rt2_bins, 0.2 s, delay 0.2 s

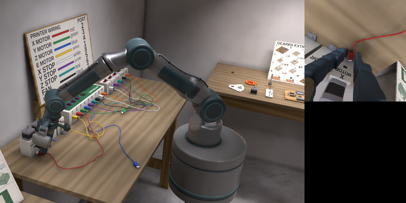R 646 369 879, 25 4 -97, -28 96 -3, 28. Base. Camera -115 1342 1701, 26 -86 -43, -94 -33 7

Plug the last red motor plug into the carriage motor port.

0 130 128 119 132 131 137 177 128 128 128
